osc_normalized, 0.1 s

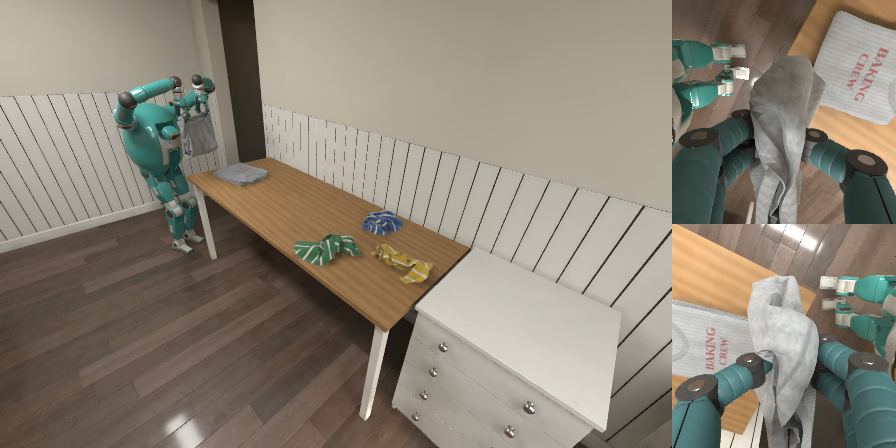R 402 -103 1219, 1 0 -100, -100 -2 -1, 5, tips 0 -12 144, 12 11 145, -12 11 145. L 400 89 1221, 0 -2 -100, 100 2 0, 3, tips 0 8 143, 12 -12 146, -12 -11 146. Base. Camera 1992 -1668 1666, -25 82 -52, 95 32 5

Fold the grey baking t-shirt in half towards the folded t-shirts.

[0.000, 0.000, 0.000, 0.000, 0.000, 0.000, 1.00, 0.000, 0.000, 0.000, 0.000, 0.000, 0.000, 0.000, 0.000, 0.000, 0.000, 0.000, 0.000, 0.000, 0.000, 0.000, 1.00, 0.000, 0.000, 0.000, 0.000, 0.000, 0.000, 0.000, 0.000, 0.000, -0.021, -0.024, 0.006]
